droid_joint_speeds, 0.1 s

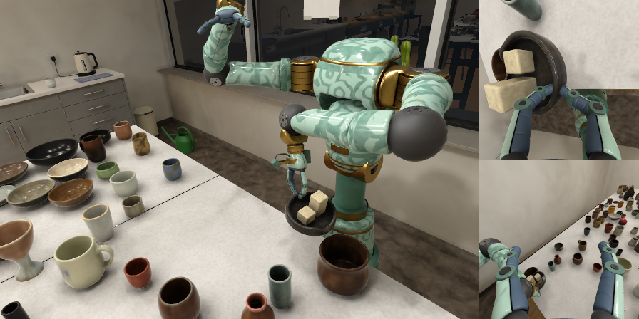R joints 91 51 -32 119 86 -72 120, 368 -101 503, 69 68 -24, 69 -72 -5, 83, tips 0 -50 96, 0 49 97. L joints 95 27 -98 122 -102 98 -6, 326 57 145, 22 25 -94, -17 -94 -29, 2, tips 0 5 94, 0 -8 97. Torso joints 510. Camera 769 441 561, -53 -70 -48, -77 64 -9

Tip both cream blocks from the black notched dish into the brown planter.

[0.00, 0.00, 0.00, 0.00, 0.00, 0.00, 0.00, 0.00, 0.000, 0.000, 0.000, 0.000, 0.000, 0.000, -0.06, 0.34, 0.23, 0.03, 0.23, -0.25, -0.15, 1.00, 0.000, 0.000, 0.000, 0.000, 0.000, 0.000, 0.000]
